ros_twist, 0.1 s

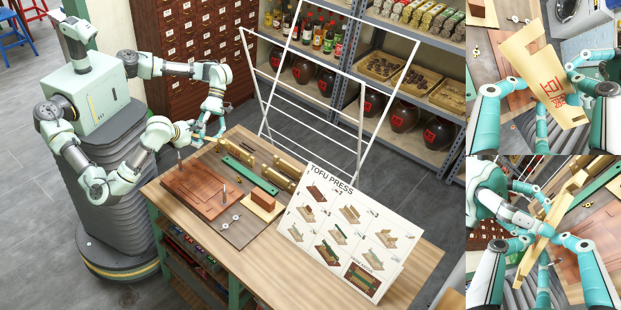R 502 40 259, 6 74 -66, 12 -67 -74, 29, tips 0 -23 147, 19 11 147, -19 11 147. L 522 83 242, 12 -68 -73, 14 -71 69, 62, tips 0 49 146, 27 -21 145, -26 -21 145. Base. Camera 1169 -868 1243, -35 63 -69, 87 49 1

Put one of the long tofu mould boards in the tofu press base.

right_twist: {linear: {x: 0.000, y: 0.003, z: -0.002}, angular: {x: 0.00, y: 0.00, z: 0.00}}
right_gripper: {position: 0.021}
right_thumb: {thumb_x: 0.000, thumb_y: 0.035, thumb_z: -0.015}
right_index: {index_x: -0.046, index_y: -0.026, index_z: -0.023}
right_middle: {middle_x: 0.046, middle_y: -0.027, middle_z: -0.023}
left_twist: {linear: {x: 0.000, y: 0.000, z: 0.000}, angular: {x: 0.00, y: 0.00, z: 0.00}}
left_gripper: {position: 0.048}
left_thumb: {thumb_x: 0.000, thumb_y: 0.000, thumb_z: 0.000}
left_index: {index_x: 0.000, index_y: 0.000, index_z: 0.000}
left_middle: {middle_x: 0.000, middle_y: 0.000, middle_z: 0.000}
cmd_vel: {linear: {x: 0.000, y: 0.000}, angular: {z: 0.00}}
